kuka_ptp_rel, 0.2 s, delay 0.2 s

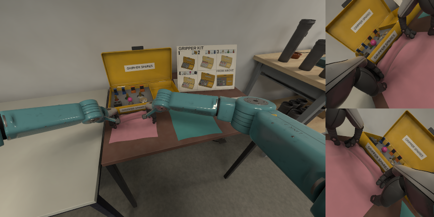R joints 82 23 -86 78 45 -58 54, 637 -81 16, 2 1 -100, 98 21 2, 32, tips 15 23 125, 21 71 126, 4 70 125. L joints 99 24 -114 79 55 -43 66, 641 108 14, 2 0 -100, -98 20 -2, 14, tips 16 -35 123, 21 -63 124, 4 -65 124. Torso joints 255. Base. Head -14 41. Camera 169 -21 498, 73 -19 -66, -25 -97 0

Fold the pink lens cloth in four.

R: PTP_REL {A1 0.07, A2 0.03, A3 0.02, A4 0.35, A5 -0.10, A6 -0.26, A7 0.23}
R: GRIP(9.6)
R: SET_thumb({thumb_x 0.1, thumb_y 3.8, thumb_z -1.1})
R: SET_index({index_x 0.0, index_y -2.5, index_z -0.9})
R: SET_middle({middle_x 0.0, middle_y -1.1, middle_z -0.5})
L: PTP_REL {A1 0.13, A2 0.18, A3 0.02, A4 0.34, A5 -0.09, A6 -0.12, A7 0.12}
L: GRIP(27.9)
L: SET_thumb({thumb_x -0.6, thumb_y 2.6, thumb_z 0.3})
L: SET_index({index_x 0.0, index_y -0.9, index_z 0.2})
